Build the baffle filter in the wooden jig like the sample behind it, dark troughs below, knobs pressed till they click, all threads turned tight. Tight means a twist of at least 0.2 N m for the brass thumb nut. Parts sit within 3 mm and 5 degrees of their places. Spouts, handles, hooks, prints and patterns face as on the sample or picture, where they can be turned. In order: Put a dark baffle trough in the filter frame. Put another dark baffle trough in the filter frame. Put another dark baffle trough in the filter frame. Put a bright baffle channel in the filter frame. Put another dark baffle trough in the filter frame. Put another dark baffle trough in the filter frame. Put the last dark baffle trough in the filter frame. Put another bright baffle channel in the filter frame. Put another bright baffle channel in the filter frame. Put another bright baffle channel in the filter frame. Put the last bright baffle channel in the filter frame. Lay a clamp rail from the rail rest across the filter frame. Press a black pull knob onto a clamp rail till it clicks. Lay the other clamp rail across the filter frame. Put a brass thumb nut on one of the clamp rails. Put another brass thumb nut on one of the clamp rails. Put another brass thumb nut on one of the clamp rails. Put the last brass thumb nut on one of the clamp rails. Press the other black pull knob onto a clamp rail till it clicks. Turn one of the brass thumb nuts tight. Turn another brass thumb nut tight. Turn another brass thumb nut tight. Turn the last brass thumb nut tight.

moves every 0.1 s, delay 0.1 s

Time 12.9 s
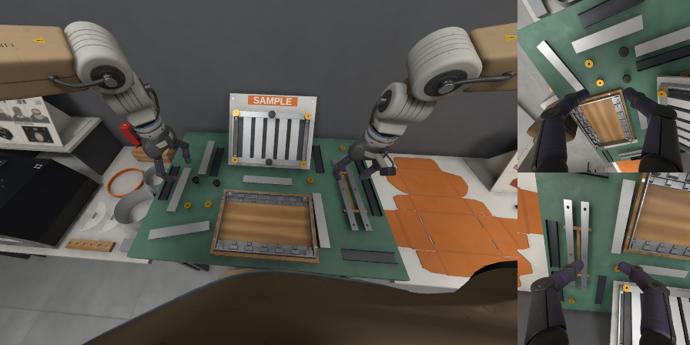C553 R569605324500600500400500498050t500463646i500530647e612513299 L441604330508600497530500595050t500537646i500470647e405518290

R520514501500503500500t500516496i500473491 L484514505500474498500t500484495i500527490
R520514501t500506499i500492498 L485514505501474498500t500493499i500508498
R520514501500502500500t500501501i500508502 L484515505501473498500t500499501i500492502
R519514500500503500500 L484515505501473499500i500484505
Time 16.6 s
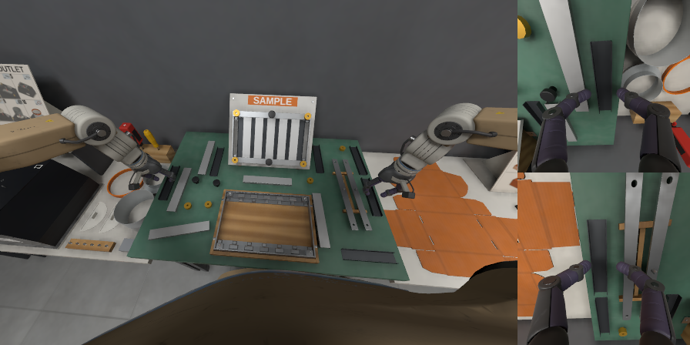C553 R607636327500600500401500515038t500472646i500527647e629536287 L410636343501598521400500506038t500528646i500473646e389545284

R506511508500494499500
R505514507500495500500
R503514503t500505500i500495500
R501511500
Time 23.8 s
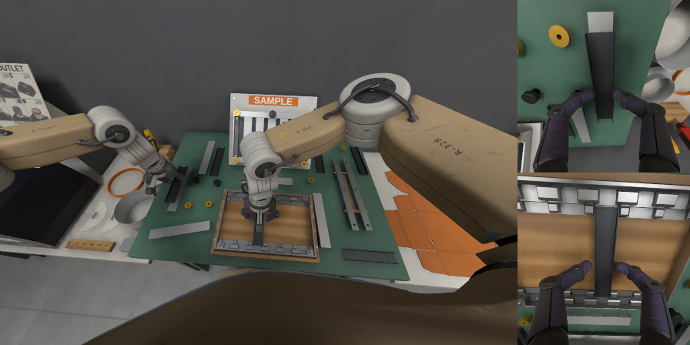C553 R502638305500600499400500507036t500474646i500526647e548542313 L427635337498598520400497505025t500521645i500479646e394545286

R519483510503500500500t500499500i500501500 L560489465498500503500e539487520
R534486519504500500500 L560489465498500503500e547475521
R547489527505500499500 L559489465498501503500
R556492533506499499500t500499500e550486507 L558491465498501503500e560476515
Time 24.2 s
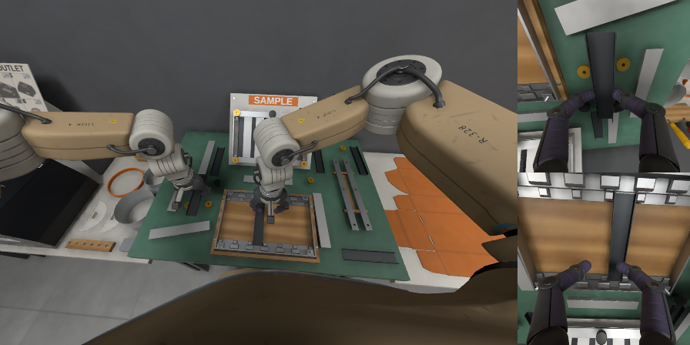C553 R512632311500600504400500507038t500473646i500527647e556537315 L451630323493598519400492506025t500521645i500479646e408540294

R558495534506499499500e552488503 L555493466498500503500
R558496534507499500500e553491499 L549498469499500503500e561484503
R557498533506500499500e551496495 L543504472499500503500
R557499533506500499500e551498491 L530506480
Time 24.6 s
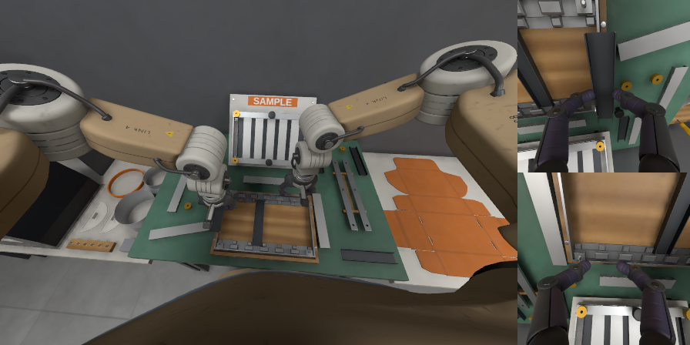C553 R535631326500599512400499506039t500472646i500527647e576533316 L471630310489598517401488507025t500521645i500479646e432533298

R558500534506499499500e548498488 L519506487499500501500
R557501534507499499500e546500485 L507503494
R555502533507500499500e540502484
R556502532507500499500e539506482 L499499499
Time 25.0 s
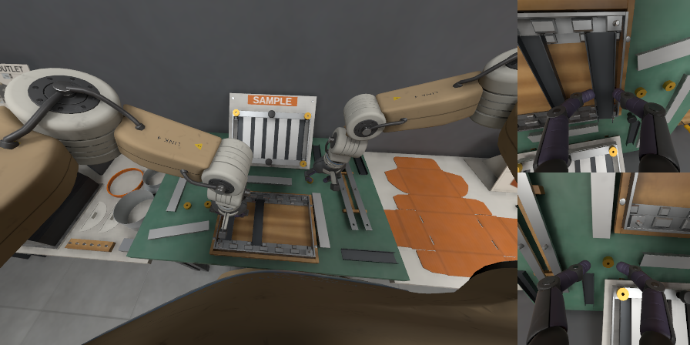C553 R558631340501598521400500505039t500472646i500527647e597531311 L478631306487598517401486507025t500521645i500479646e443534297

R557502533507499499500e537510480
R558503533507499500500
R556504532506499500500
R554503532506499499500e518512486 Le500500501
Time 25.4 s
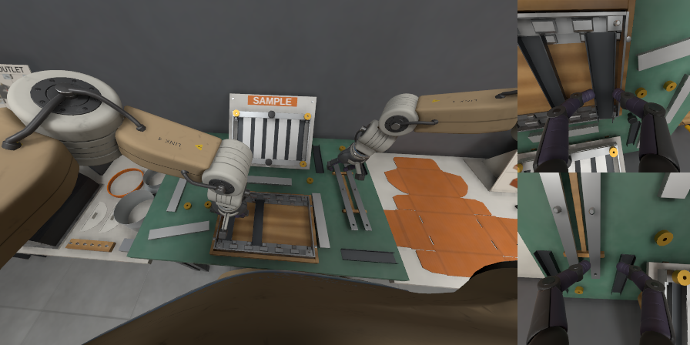C553 R582633355501596529400499505039t500472646i500527647e612535303 L478632306487598516401486507025t500521645i500479646e443535297

R553503531507500499500
R550504528507500499500
R544504525506500499500
R532503519505499499500
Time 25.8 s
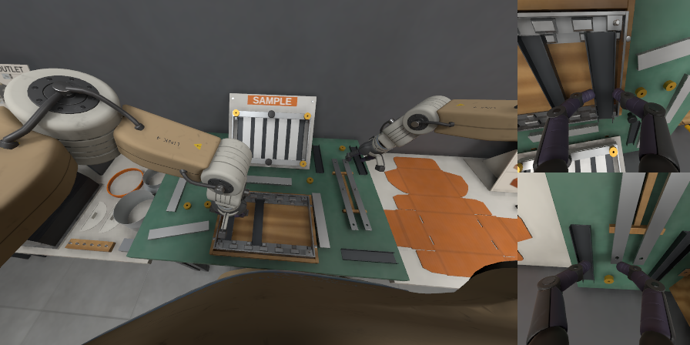C553 R604635368501593537400500504039t500472646i500527647e618539298 L478632306487598517401486507025t500521645i500479646e443534297

R521502513
R510500506502500500500
R502499501
R499498499
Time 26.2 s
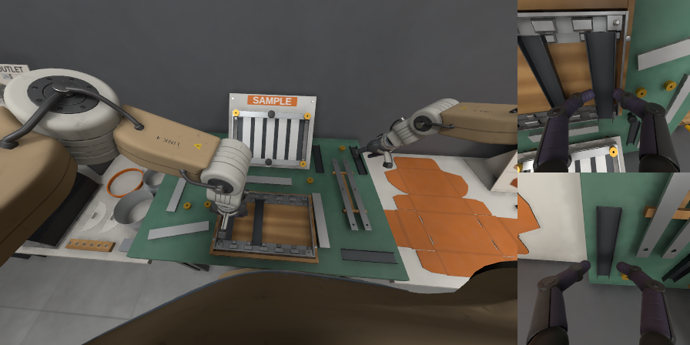C553 R613637373501592540400500503039t500472646i500527647e618542298 L478632306487598516401486507025t500521645i500479646e443534296

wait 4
R499498498
hold
R498497497 L497499498
R497497497
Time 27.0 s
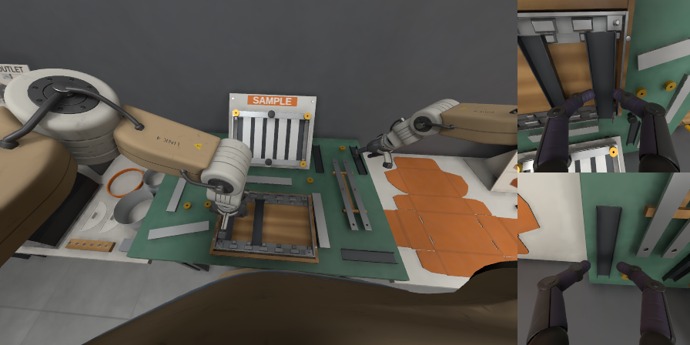C553 R613637373502592540400500503039t500472646i500527647e618542298 L478632306487598516401486507025t500521645i500479646e443534297

hold
hold
R499498499
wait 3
R499500500 L499500499
R499502502 L499503499
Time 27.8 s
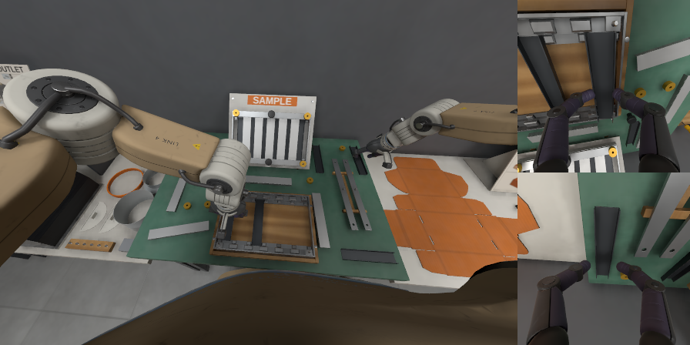C553 R612637373502592540400500504039t500472646i500527647e618542298 L477632306487598516401486507025t500521645i500479646e442534297

R499507506501500500500 L499508499501501500500
R499511507501501500500 L499512499
R499513505 L499513499501501499500
R499512501t500504500i500495500 L499512500
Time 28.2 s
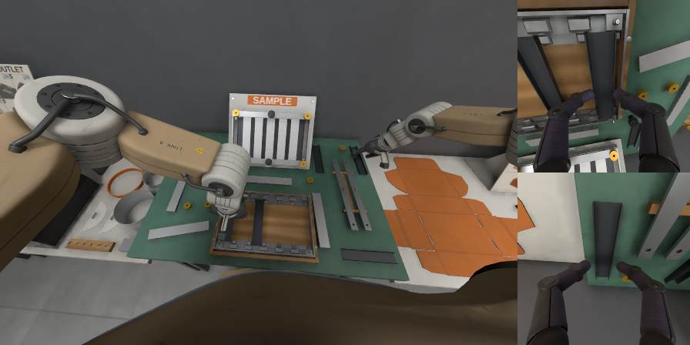C553 R612640375501591541400500504039t500472646i500527647e615544300 L477635306487598517401486508025t500521645i500479646e443537297

R499508499 L499508500
R499504498t500504500i500495500 L500506500
Rt500504500i500495500 L500503501502500500500
Rt500504500i500495500 L499501501503500500500
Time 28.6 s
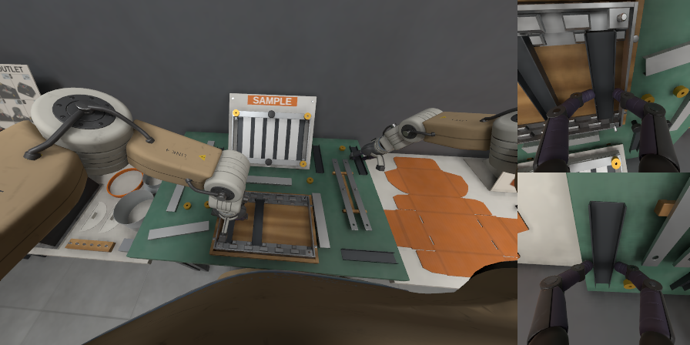C553 R612645376502591541400500504031t500476646i500523647e613548301 L477640306488598518401486508025t500521645i500479646e443540296

R500497498t500504499i500493498 L499501500503501499500
R499495499t500514495i500478491 L499502500503501499500t500481493i500530487
R498491499t500522490i500467483 L499501500503500500500t500493498i500511497
R496486496t500516494i500476490 Lt500501500i500499500
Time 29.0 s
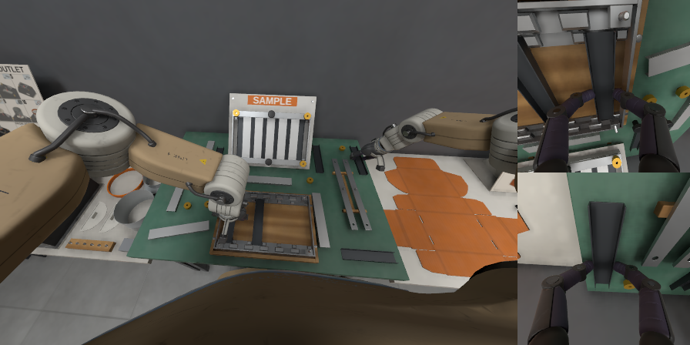C553 R612644376502591541400500504027t500477646i500521646e613548301 L477641307489597521401487509025t500521645i500479646e443541297

R487480489498500500500t500511496i500484494 Lt500503500i500497500
R474477481496499500500e506479497 L498497500t500503500i500496500
R460478472495499500500t500512496i500482493e504480499 L499494499
R451479465494498500500t500515494i500478491e500483502 L500491498
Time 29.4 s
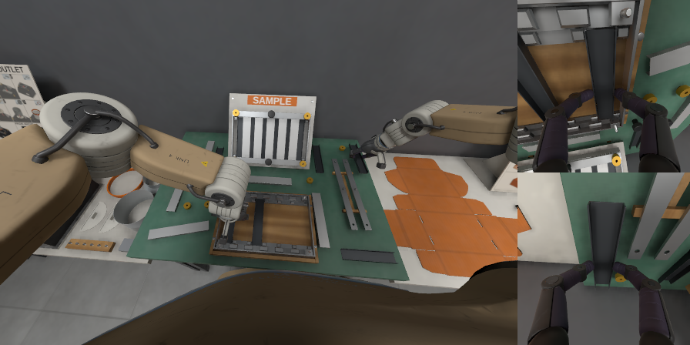C553 R607638372501592539400500504026t500478645i500521646e616542299 L477641307488597523401486508031t500525646i500476646e444541296

R446481462493498500500t500518493i500474489 L500488498i500498500
R444484461493498500500t500520492i500471487 L499484499t500501500
R444485461493498500500t500522491i500467484 L491483501499498499500
R444486461493498500500t500525489i500464481 L481484503498496499500t500502500i500499500
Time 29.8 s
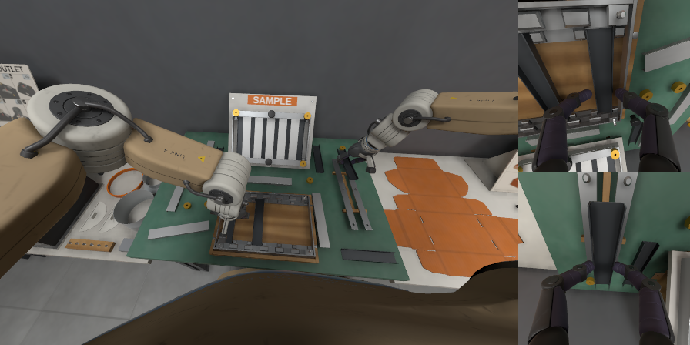C553 R586631358501595531400500502026t500478645i500521646e616536300 L478637307488597523401486508035t500526646i500474646e443538297

R442486462493498500500e472490518 L462488507497492498500i500499500e485495502
R441487463493497500500e465491521 L446492510496488498500e447491502
R440488465493497500500e459493522 L436496512496486496500e435494496
R439490469493497500500e454495520 L434499512496487496500e435496492
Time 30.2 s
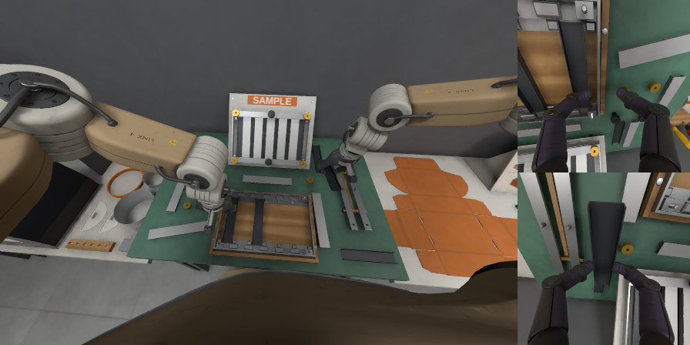C553 R563626343500597523400500498025t500478645i500520646e605532307 L464632310488598518401488498038t500528646i500473646e429533298

R437492472493496500500e449496519 L434500513496486497500
R438494475493496500500 L436500512496486497500
R436495476494495500500t500522490i500468484 L435500512496486497500
R436495477494495500500t500516494i500476490e437496506 L435500512497486496500
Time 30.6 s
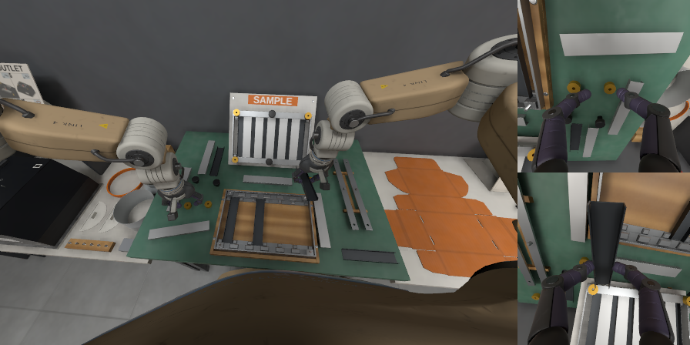C553 R539623332499599514400500493025t500478645i500520646e586530314 L438632315490599510403493479038t500528646i500473646e404532292

R439495478494496500500t500510497i500484495e439493501 L436500512497486496500
R441495479495496500500t500511496i500482493e441495496 L437500512497486497500
R445496481495496500500t500510496i500484494e445500492 L440499512498487497500
R452497483495497500500 L444500510498488497500
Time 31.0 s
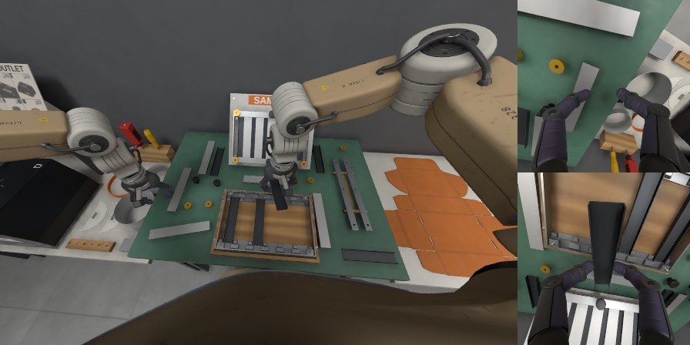C553 R513622323500600506401500487026t500478645i500521646e561529315 L412633321495600503408497460038t500528646i500473646e388532283

R462496486496497500500 L450498510499489497500
R475497490t500511497 L461499507499491498500
R489499495 L477499504500495499500
R497499497 L489498501500497500500
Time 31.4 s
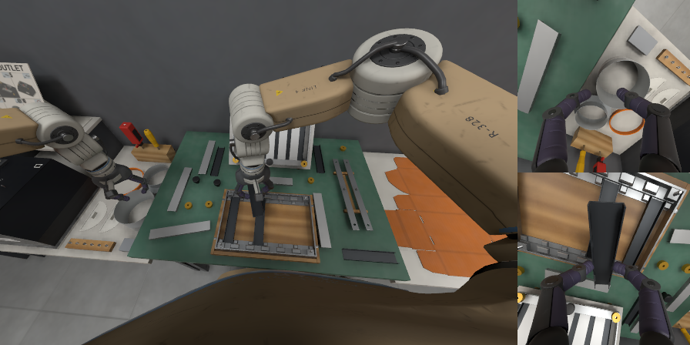C553 R497621317501600501401501483027t500477645i500520646e546529312 L391633325500600500416500446038t500528646i500473646e384534279

L497498499
hold
L501499499500500500500
hold
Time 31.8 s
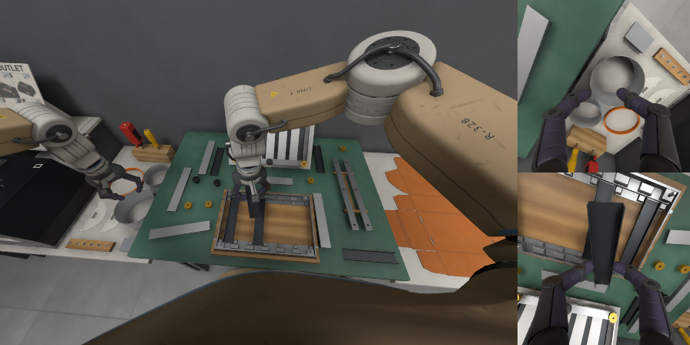C553 R496621317500600501401500483027t500477646i500520646e544529311 L388633326500600500417500444038t500528646i500473646e383534279

hold
hold
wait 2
R503499500 L503497498
R504499500
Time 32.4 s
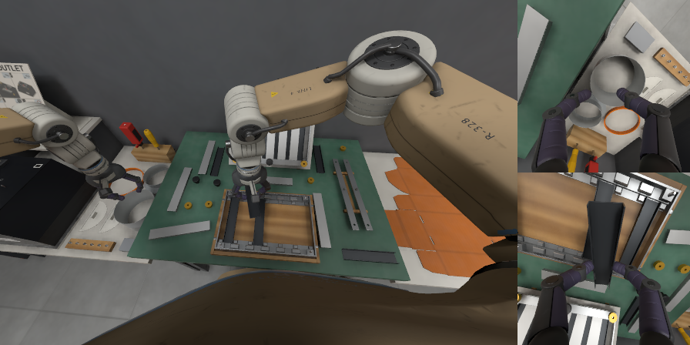C553 R496621317500600501401500483027t500477646i500520646e544529311 L388634326500600500417500444038t500528646i500473646e383534279

L503498499
L502498499
hold
hold
B500501496
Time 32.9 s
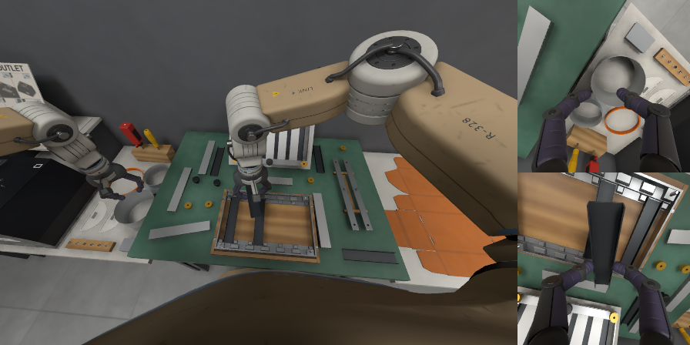C553 R496621317500600501401500483027t500477646i500520646e545529311 L388633326500600500417500444038t500528646i500473646e383534279

B500504487
B499507474
B499511461
B499514449
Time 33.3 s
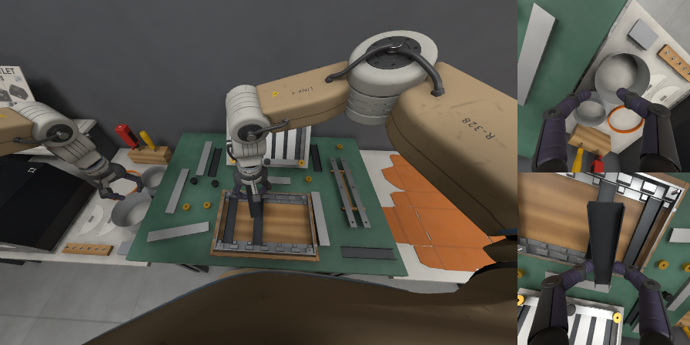C553 R496621317500600501401500483027t500477646i500520646e545529311 L388633326500600500417500444038t500528646i500473646e383534279

B499517437
B498519429
B498521423
B498522420
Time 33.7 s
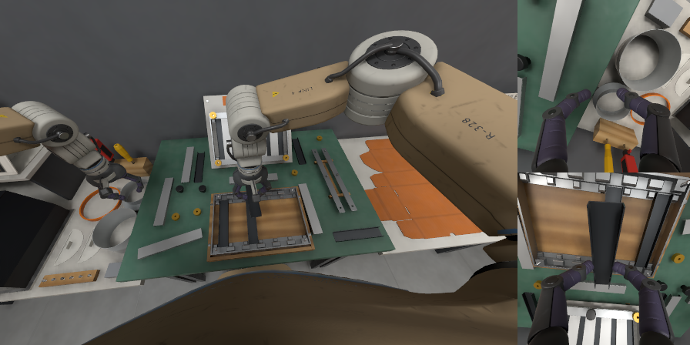C553 R496621317500600501401500483027t500477646i500520646e545529311 L388633326500600500417500444038t500528646i500473646e383534279

B499523419
B499522422
B499520426
B499519432
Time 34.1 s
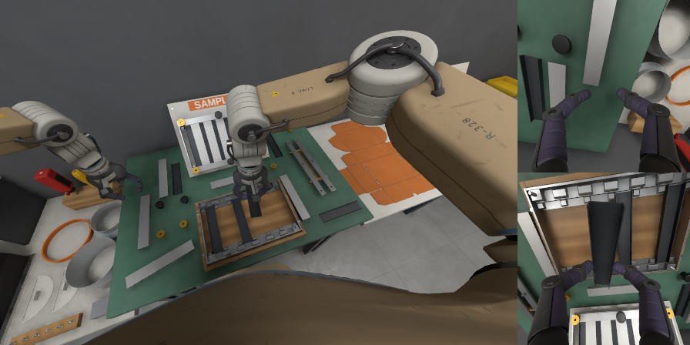C553 R496621317500600501401500483027t500477646i500520646e546529310 L388633326500600500417500444038t500528646i500473646e384534282

B499516441
B499513452
B499510464
B499507477
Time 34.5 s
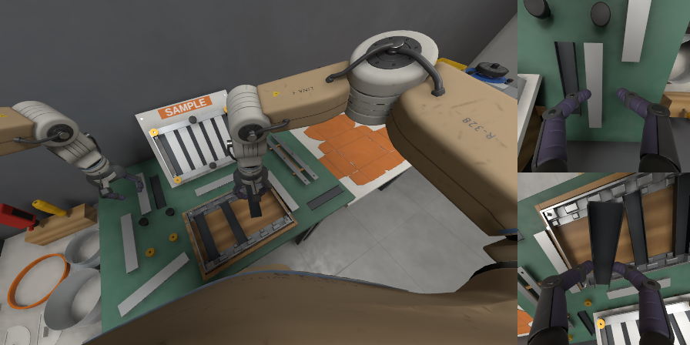C553 R496621317500600501401500483027t500477646i500520646e545529311 L388633326500600500417500444038t500528646i500473646e384534279

hold
hold
B500500500
R500500497502498501500 L501501500
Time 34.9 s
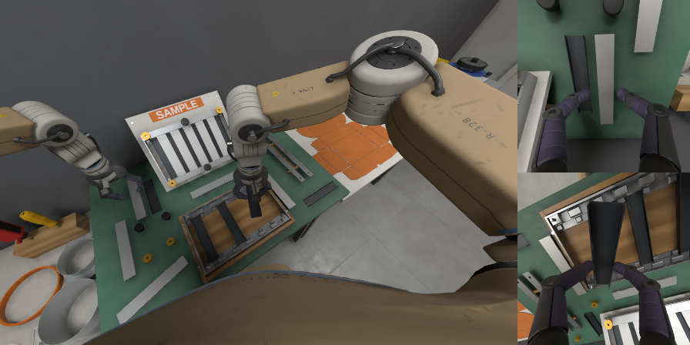C553 R496621317500600501401500483027t500477646i500520646e545529311 L388633326500600500417500444038t500528646i500473646e384534279

R497503494505494501500 L500504500
R492509490510487503500 L500506500
R488515486514481505500 L501506501
R487519483517479507500
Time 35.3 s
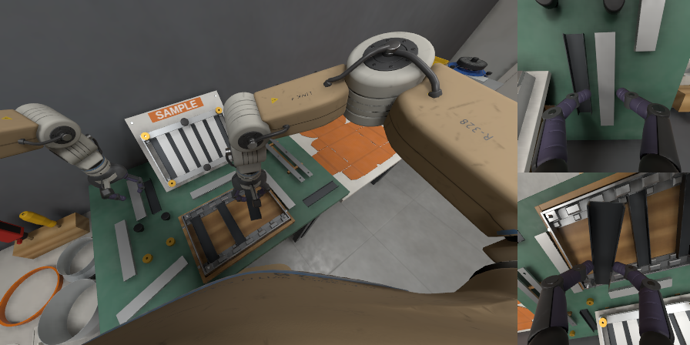C553 R494623316498600508403500474027t500477646i500520646e544530311 L388635326500600500417500444038t500528646i500473646e384536279

R488520484516480507500t500515495i500481493 L501500500
R491518488513486507500t500517494i500477491 L501498499
R495515492509491505500t500520492i500473488
R499509496505495503500t500522491i500470486
